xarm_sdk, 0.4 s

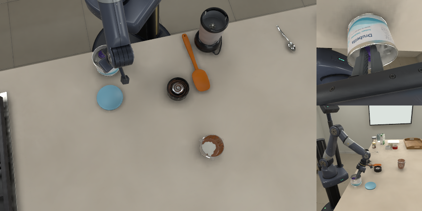R 362 195 978, -12 -47 -88, 97 -26 1, 8. Camera 651 597 1943, -23 -14 -96, -53 85 0
arm.set_servo_cartesian([361.7, 195.5, 977.7, 179.6, 28.8, 75.0])
arm.set_gripper_position(65)

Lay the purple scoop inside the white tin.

arm.set_servo_cartesian([361.6, 195.7, 977.4, 179.6, 28.8, 75.0])
arm.set_gripper_position(158)
